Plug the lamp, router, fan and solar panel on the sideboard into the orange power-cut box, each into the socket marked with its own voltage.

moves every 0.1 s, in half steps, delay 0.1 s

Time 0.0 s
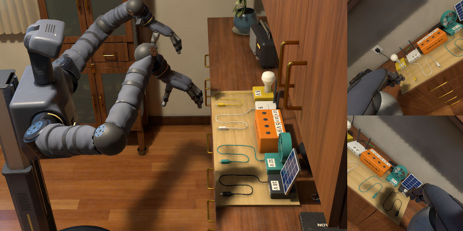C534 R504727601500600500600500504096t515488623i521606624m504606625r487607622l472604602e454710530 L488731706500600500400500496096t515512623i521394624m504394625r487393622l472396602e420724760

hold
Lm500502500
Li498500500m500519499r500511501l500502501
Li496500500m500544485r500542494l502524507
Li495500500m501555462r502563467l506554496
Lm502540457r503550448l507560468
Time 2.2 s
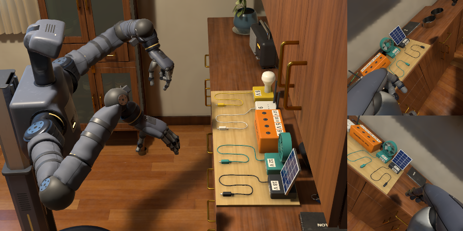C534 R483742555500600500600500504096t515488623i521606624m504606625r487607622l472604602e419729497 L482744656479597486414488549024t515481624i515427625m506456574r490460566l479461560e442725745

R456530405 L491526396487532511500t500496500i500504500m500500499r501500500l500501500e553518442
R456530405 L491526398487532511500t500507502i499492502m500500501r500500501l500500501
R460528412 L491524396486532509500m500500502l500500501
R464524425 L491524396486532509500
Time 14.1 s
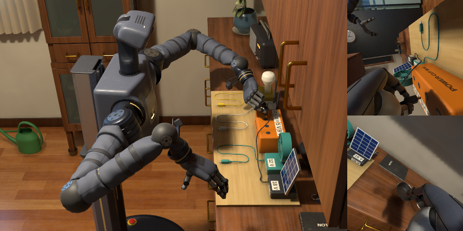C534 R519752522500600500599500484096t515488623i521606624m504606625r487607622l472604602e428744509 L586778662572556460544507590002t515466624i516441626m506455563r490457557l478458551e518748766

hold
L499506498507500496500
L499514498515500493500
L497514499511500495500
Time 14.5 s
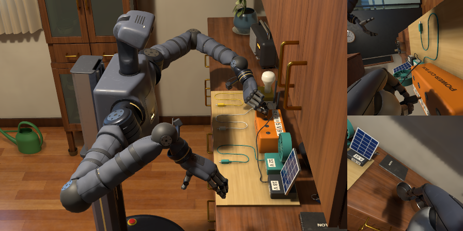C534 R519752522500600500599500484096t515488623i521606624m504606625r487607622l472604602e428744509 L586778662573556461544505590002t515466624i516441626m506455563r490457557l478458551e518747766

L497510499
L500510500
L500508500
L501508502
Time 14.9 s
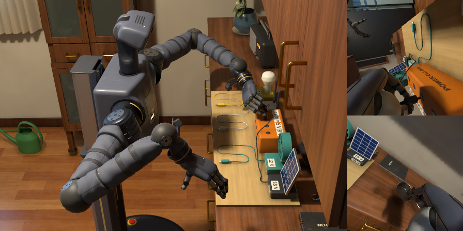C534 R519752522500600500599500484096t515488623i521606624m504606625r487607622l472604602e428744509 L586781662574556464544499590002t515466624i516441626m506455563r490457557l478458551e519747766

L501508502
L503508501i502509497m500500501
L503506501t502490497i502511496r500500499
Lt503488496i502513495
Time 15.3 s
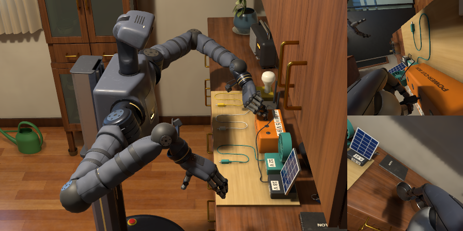C534 R519752522500600500599500484096t515488623i521606624m504606625r487607622l472604602e428744509 L586782662575556464544499590002t515465624i516441626m506455563r490457557l478458551e519748766

Lt503486496i502514495m500500499
Lt503482494i503518493
L501506502t504473488i505527487
Lt505472487i506528486
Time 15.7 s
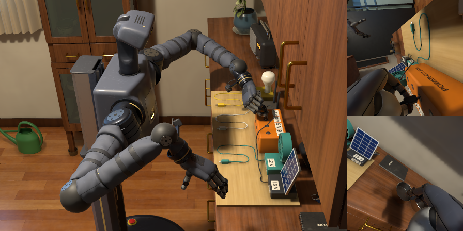C534 R519752522500600500599500484096t515488623i521606624m504606625r487607622l472604602e428744509 L586782662575556464544499590001t515465624i516441625m506455563r490457556l478458551e519748766

L503508501i506529486
L503510501
L503512501t505473488
L503514503
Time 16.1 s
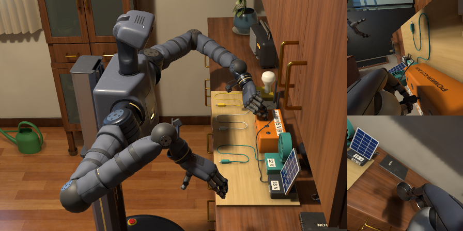C534 R519752522500600500599500484096t515488623i521606624m504606625r487607622l472604602e428744509 L586782662575556464544499590001t514464624i516441625m507455563r490457556l478458551e519748766

L504516505
L506516505
hold
hold
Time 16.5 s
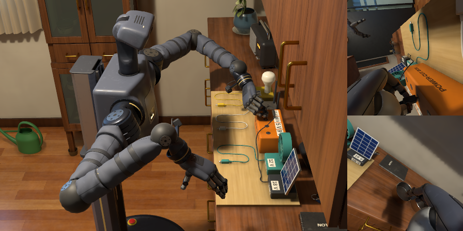C534 R519752522500600500599500484096t515488623i521606624m504606625r487607622l472604602e428744509 L586783662575555463544499590001t514464624i516441625m507455563r490457556l478458551e519748766

hold
L504516505
L506520506
L506524506
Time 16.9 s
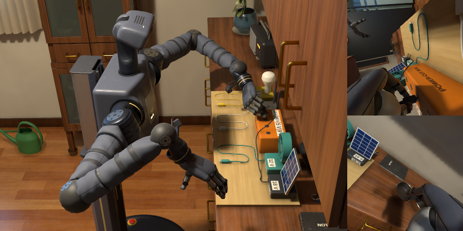C534 R519752522500600500599500484096t515488623i521606624m504606625r487607622l472604602e428744509 L586783662575555463544499590000t514464624i516441625m507455563r490457556l478458551e519749766

L509528508
L509530510t508473488i506529486
L509528508
L509526508t505473488
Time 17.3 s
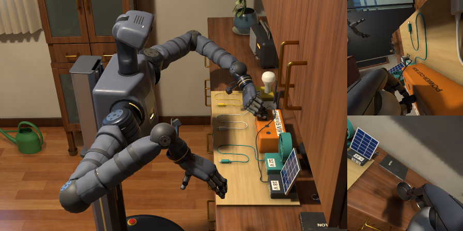C534 R518752522500600500599500484096t515488623i521606624m504606625r487607622l472604602e428744509 L587785663575555463544500590000t513463623i516441625m507455563r490457556l478458551e519749766

hold
hold
L510524505
L510520505t506477490i505527488
L507508502t506482493i504523491e504492499
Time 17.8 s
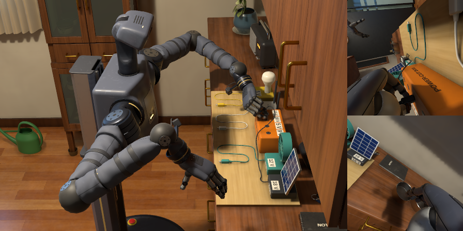C534 R518752522500600500599500484096t515488623i521606624m504606625r487607622l472604602e428744509 L587785663575555463544500590000t511462623i515440626m507455563r490457556l478458551e518750766

L503496497t505485495i503519493e506484498
L501492497t504488496i502517494
L501492497t503490497i502514495
L501492497t502491497i502513496
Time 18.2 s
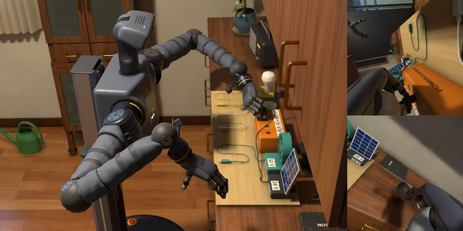C534 R519752522500600500599500484096t515488623i521606624m504606625r487607622l472604602e428744509 L586784663574557464544499590001t513464624i515440626m507455563r490457556l478458551e519748766

Lt501491498i502511497
Lt500492498
Li501509497
Lt499494498i501507498
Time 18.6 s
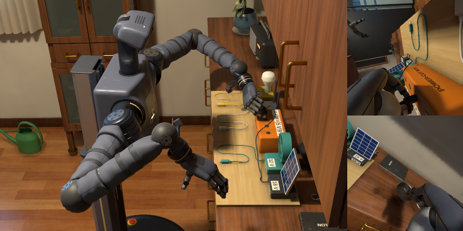C534 R519752522500600500599500484096t515488623i521606624m504606625r487607622l472604602e428744509 L586784662574557464544499590002t515465624i516440626m507455563r490457556l478458551e519747766

L500500500t499498499i500502499
L496498501t500501500i500499500
L478488503501500502500t500502500i500498500
L456476501502498508500t500503500i500497500
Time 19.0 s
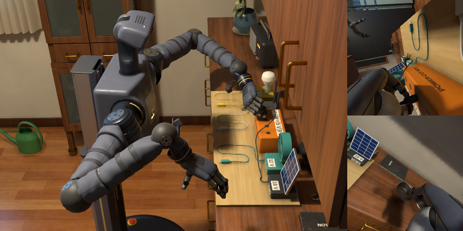C534 R519752522500600500599500484096t515488623i521606624m504606625r487607622l472604602e428744509 L586783662574556464544499590004t514466624i516439626m507455563r490457556l478458551e519747766

L448476493506496519500t500504500i499496500
L452484481510494531500t500511500i499489500m500501505r500502503l501502502
L461494470509494537500t500511500m500501504r500503504l500501503
L466502465510492539500m500501507r500502506l501502506
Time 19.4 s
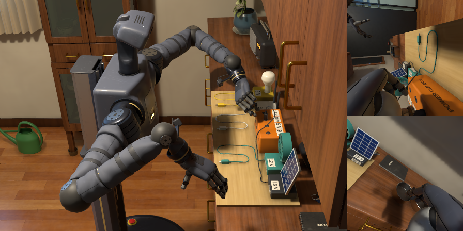C534 R519752522500600500599500484096t515488623i521606624m504606625r487607622l472604602e428744509 L575779660565569469541502591015t514474624i515431626m507456565r490458558l479459552e518744767

L470504463510492539500t501503500m500500506
L471506461509492537500m500500506l500500503
L473506460509492537500m500500502r500500502l500500502
Re502500499 L477510459509492537500m500500502r500500502l500500502e546484454
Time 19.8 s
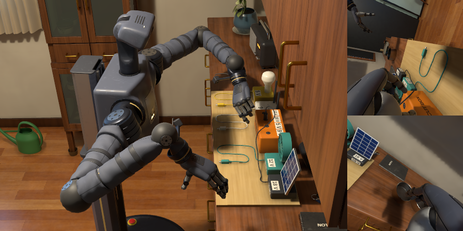C534 R519752522500600500599500484096t515488623i521606624m504606625r487607622l472604602e428744509 L568781652545586478534506594022t515479624i515427626m507456572r490460563l478460557e527742759

L479512458509494537500r500500502
L481512458509494537500r500500502
L480514456509492537500
L480516456509492537500
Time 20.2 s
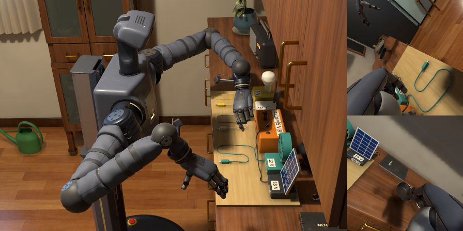C534 R519752522500600500599500484096t515488623i521606624m504606625r487607622l472604602e428744509 L563784644520597486528508596022t515479624i515427626m507456574r490460565l478461559e537739749

L482518457509492537500
L485518459509492537500
L485520459509492537500
L484522457509492537500e527508445
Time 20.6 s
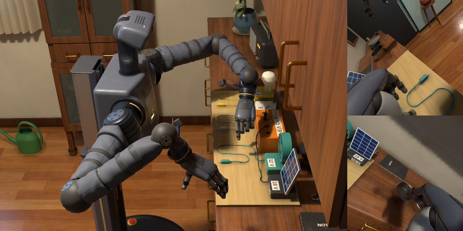C534 R519752522500600500599500484096t515488623i521606624m504606625r487607622l472604602e428744509 L558788635494600494520507598022t515479624i515427626m507456574r490460566l478461559e544741738

L487522458509492537500
L487522458509492537500
L487526458509492537500
L487528460509492535500
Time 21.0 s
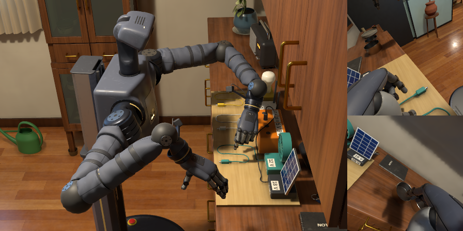C534 R519752522500600500599500484096t515488623i521606624m504606625r487607622l472604602e428744509 L554792626466594500512504599022t515479624i515427626m507456574r490460566l478461559e550744726

L492528467508494531500
L494526475506496527500
L495520483504496520500
L497514490504496513500
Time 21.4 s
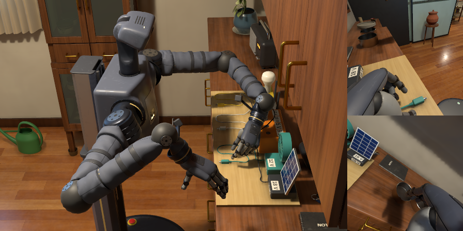C534 R519752522500600500599500484096t515488623i521606624m504606625r487607622l472604602e428744509 L552798619446584503507501600022t515479624i515427626m507456574r490460566l478461559e552751715

L499508498
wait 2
L500500500
L498502501t500496500i500506499
L490512501500498500500t500495500i500507499e498500507
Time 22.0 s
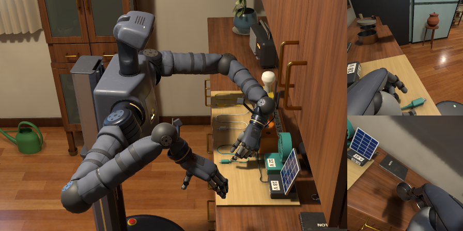C534 R519752522500600500599500484096t515488623i521606624m504606625r487607622l472604602e428744509 L551799619443582504506500600022t515479624i515427626m507456574r490460566l478461559e552753713

L480524504500496500500t500495500i500506500e496504514
L478530505500494500500t500496500i500504500e495510516
L482526502t500496500i500504500e495512512
L488518502500496500500t499496500i500505500e497508509
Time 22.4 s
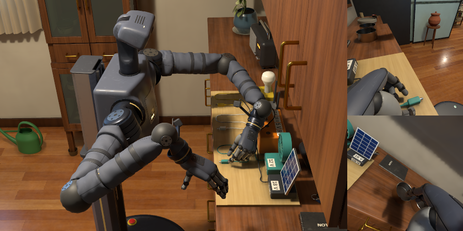C534 R519752522500600500599500484096t515488623i521606624m504606625r487607622l472604602e428744509 L548803619443582502503500600013t515474624i515434626m507456574r490460566l478461559e552754715

L492512500t499495500i500505500e497506505
L496506499t500495500i501505500e499502503
L497502499t500495500i501506500
Lt500495500i501505500
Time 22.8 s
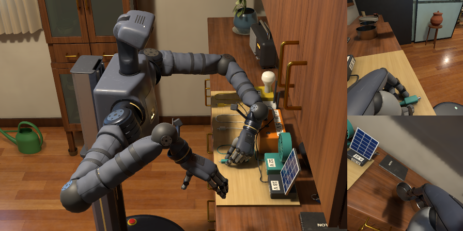C534 R519752522500600500599500484096t515488623i521606624m504606625r487607622l472604602e428744509 L546806619443582501502500600005t515469625i516440626m507456574r490460566l478461559e551755717

Lt500498499i500502499
Lt500494498i500506498m500500499r500500499
L498502501t500489496i501510496m500500497r500500497l501500497
Lt500491497i501508497
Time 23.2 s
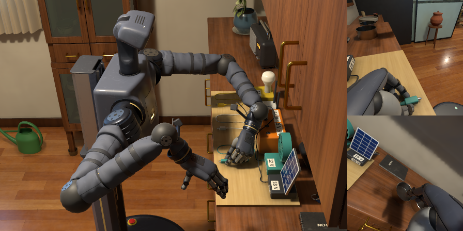C534 R519752522500600500599500484096t515488623i521606624m504606625r487607622l472604602e428744509 L546806619443582501502500600003t515467625i516442626m507456574r490460566l478461559e551755716

L500502500t500495499i501504499m500500497r500500497
Li501504499m500500497r500500497l500500498
Li501505499m500500497l500500498
L501498502t500492498i501508497m500500497r500499498l500499498
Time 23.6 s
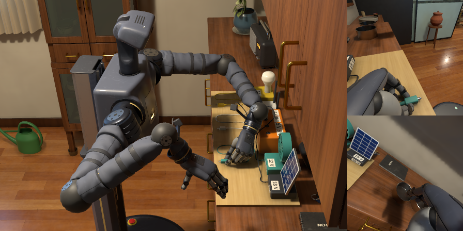C534 R519752522500600500599500484096t515488623i521606624m504606625r487607622l472604602e428744509 L546806619443582501502500600003t516467624i516442626m507456570r490460562l479460556e551755716

L500480506498502494500t501488496i502512495m500500497r500499498l500499498
L502458512496504487500t500489497i501511496m500500497r500499497l500499498
L507444523493504477500t500493498i501507498m500500497l500499498
L511444534490506469500m500499498r500499498l500499498
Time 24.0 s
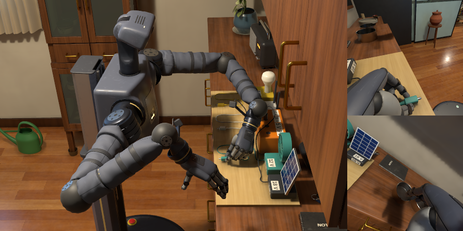C534 R519752522500600500599500484096t515488623i521606624m504606625r487607622l472604602e428744509 L546802620447585501503501600002t515466624i516442625m507456566r490459559l478459553e551753719

L513450542489506464500e486456555
L515456548491508463500t501492497i501508497r500499499e482458556
L518462551491508463500t501493498m500500499r500499499e477464560
L518466551489506464500t501492498
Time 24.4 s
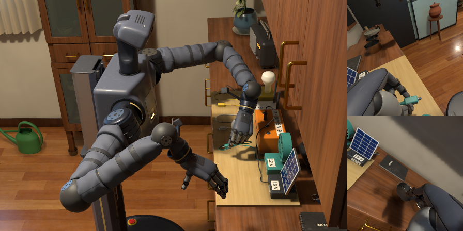C534 R519752522500600500599500484096t515488623i521606624m504606625r487607622l472604602e428744509 L550792628469595496509507599003t515466624i516442625m507455564r490458557l478458551e548744730

L519470553489506464500t501493498i501507498
L521472554491508465500t501492498
L522476556491508465500
L524478555491508463500
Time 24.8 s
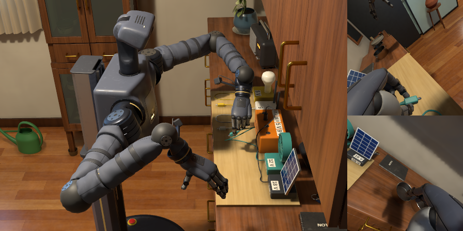C534 R519752522500600500599500484096t515488623i521606624m504606625r487607622l472604602e428744509 L555785639496599489516511598003t515467624i516442625m507455563r490458556l478458551e541740743

L524480555491506463500
L526482555489506464500
L526484557489508464500e446504555
L528486556491508463500e445502551
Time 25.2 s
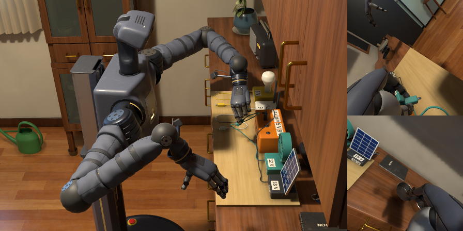C534 R519752522500600500599500484096t515488623i521606624m504606625r487607622l472604602e428744509 L561781651522596482524513596003t515467624i516442625m507455563r490458556l478458551e531740756

L530488556491506463500e445502546
L531490553491506465500e444510541
L535492552491506465500e447512538
L539496551491508463500
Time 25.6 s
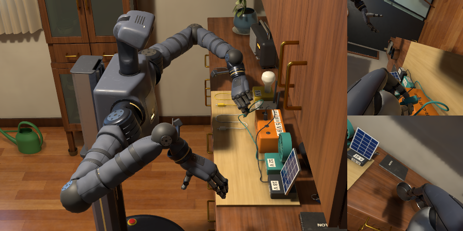C534 R519752522500600500599500484096t515488623i521606624m504606625r487607622l472604602e428744509 L569778662546585473533512594003t515467624i516442625m507455563r490457556l478458551e519741766

L542498548489508464500
L545500543489506464500
L545504530492506467500
L543506518494504473500
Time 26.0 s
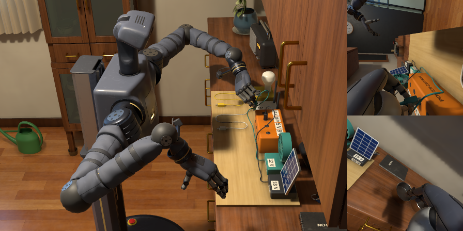C534 R519752522500600500599500484096t515488623i521606624m504606625r487607622l472604602e428744509 L578776672564568464540510591003t515467624i516442625m507455563r490458556l478458551e509744772

L535508504495504483500
L528508495497502490500
L515504495
hold
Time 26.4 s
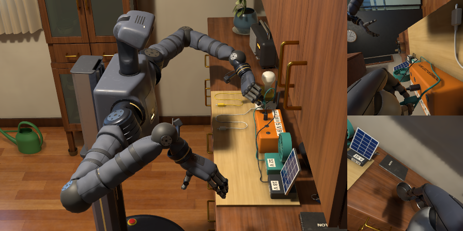C534 R519752522500600500599500484096t515488623i521606624m504606625r487607622l472604602e428744509 L586778674572557460544507590003t515467624i516442625m507455563r490458556l478458551e510747771

L500500500
hold
L500502500
L499508498506500498500
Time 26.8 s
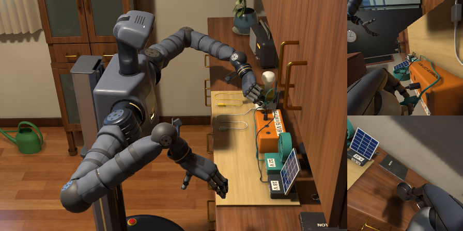C534 R519752522500600500599500484096t515488623i521606624m504606625r487607622l472604602e428744509 L587778674573556460544507590003t515467624i516442625m507455563r490458556l478458551e511747771

L497514497508500498500
L497514497506500498500
L500512500
L500510500
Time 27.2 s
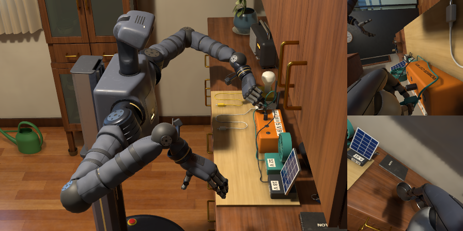C534 R519752522500600500599500484096t515488623i521606624m504606625r487607622l472604602e428744509 L586780673573557462544503590003t515467624i516442625m507455563r490458556l478458551e511747771

L500510500
L501508502
L501508502
L501508502t501491497i501509497
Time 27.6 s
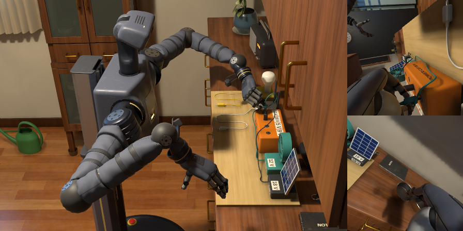C534 R519752522500600500599500484096t515488623i521606624m504606625r487607622l472604602e428744509 L587782673573557462544503590003t515466624i516442625m507455563r490458556l478458551e511748771

Lt502489497i502511496
Lt502487496i502513495
L503504501t503486496i503514495
Lt503481494i503519493
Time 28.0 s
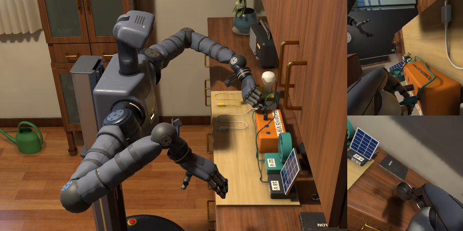C534 R519752522500600500599500484096t515488623i521606624m504606625r487607622l472604602e428744509 L586782673573557462544503590002t514466624i516442625m507455563r490458556l478458551e511748771

L503506503t504473489i505527488
L503508503t504472488i505528486
L503508503t505472488i506529486
L505508503
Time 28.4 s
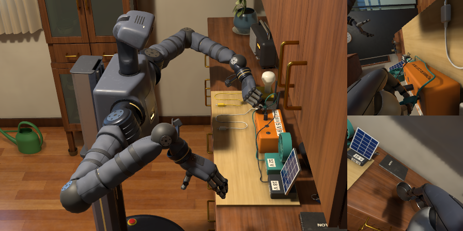C534 R519752522500600500599500484096t515488623i521606624m504606625r487607622l472604602e428744509 L587782673573557462544503590001t514465624i516442626m507455563r490458556l478458551e511748771

L506512505t505472488
L506514505
L504516507
L506516506
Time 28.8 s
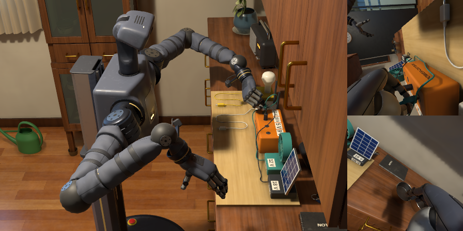C534 R519752522500600500599500484096t515488623i521606624m504606625r487607622l472604602e428744509 L587783674573556462544503590001t513464624i516442626m507455563r490458556l478458551e511748771

hold
hold
L504514505
hold
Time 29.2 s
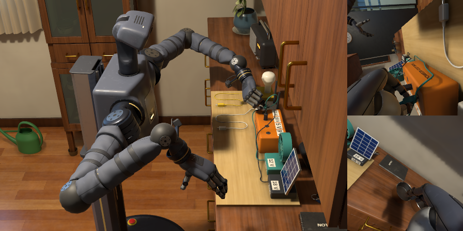C534 R519752522500600500599500484096t515488623i521606624m504606625r487607622l472604602e428744509 L587783674573556462544503590001t513464624i516442626m507455563r490458556l478458551e511749771

hold
L506518505
L506520506
L507524508
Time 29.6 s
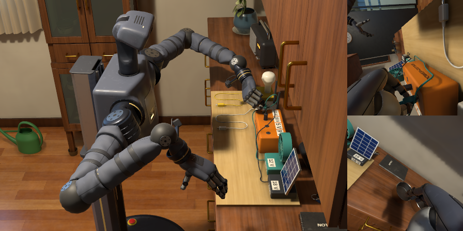C534 R519752522500600500599500484096t515488623i521606624m504606625r487607622l472604602e428744509 L587783674574556462544503590000t513464624i516441626m507455563r490458556l478458551e511749771

L507526508
L509528508
L509522508t506472488i506531485
hold
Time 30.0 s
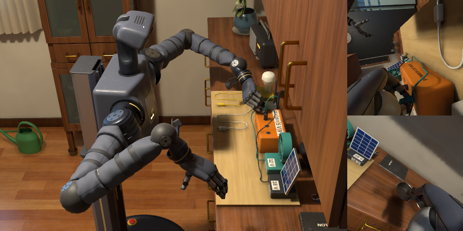C534 R519752522500600500599500484096t515488623i521606624m504606625r487607622l472604602e428744509 L587786674573556462544503590000t512463623i516441626m507455563r490458556l478458551e511749771

L509516508
hold
hold
L505504503t507476490i506530487e504490499
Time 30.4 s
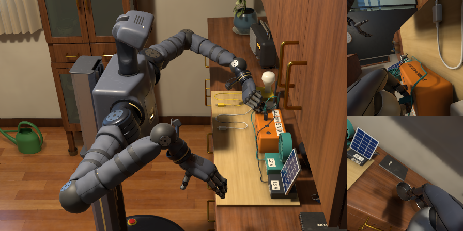C534 R519752522500600500599500484096t515488623i521606624m504606625r487607622l472604602e428744509 L587786674573556462544503590000t511462623i515440626m507455563r490458556l478458551e511750771

L501496497t506481493i505525490l500500499
L501494496t505484495i504521492
L501492496t504486496i503518494
Lt504487496i503516494
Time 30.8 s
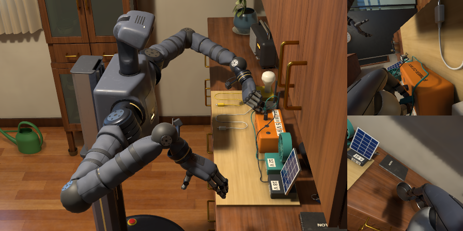C534 R519752522500600500599500484096t515488623i521606624m504606625r487607622l472604602e428744509 L587785674573557462544503590001t513464624i516441626m507455563r490457556l478458551e511748771

Lt502488496i501514495
Lt502489497
L500496500i502512496
Lt502490497
L500500500t501495498i501505498m500500502r500500502l501501501
L499500503t501505499i499494499m499500504r500502506l501501503
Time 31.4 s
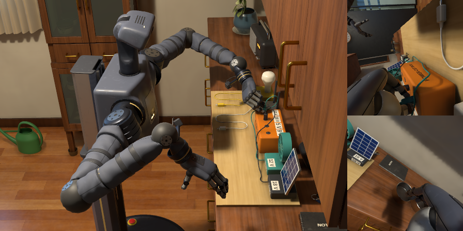C534 R519752522500600500599500484096t515488623i521606624m504606625r487607622l472604602e428744509 L587785673573557463544503590002t515466625i517442626m507455563r490457556l478458551e511748771

L481488512501500502500t500512500i498486500m500502508r500502505l501502507
L463476524502500508500t500513500i499486500m500501508r500502507l500501505
L458476532506496519500
L464484532508494531500t500504500r500500502l500500502
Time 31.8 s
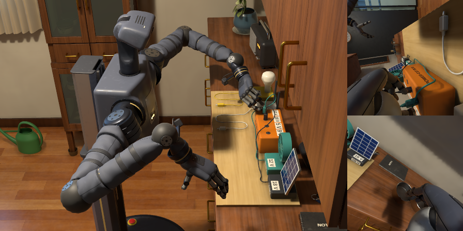C534 R519752522500600500599500484096t515488623i521606624m504606625r487607622l472604602e428744509 L582782677571560464543503590020t515477624i515428626m507457572r490460564l478460557e508746773

L470492532509494537500t500501500m500500502r500500501
L475496533509492537500i500501500l500500502
L475498535509492537500i500501500
L473500536510492539500
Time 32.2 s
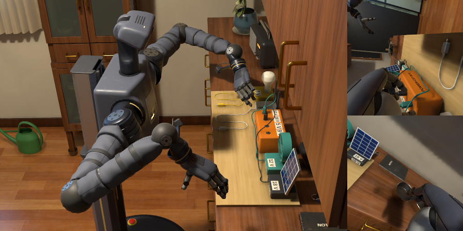C534 R519752522500600500599500484096t515488623i521606624m504606625r487607622l472604602e428744509 L575781684555579472537508593023t515480624i515427626m507457574r490460566l478460559e504743774

L476502537512494538500
L480506536511494536500l501501501
L480510536509492537500
L480512538509492537500
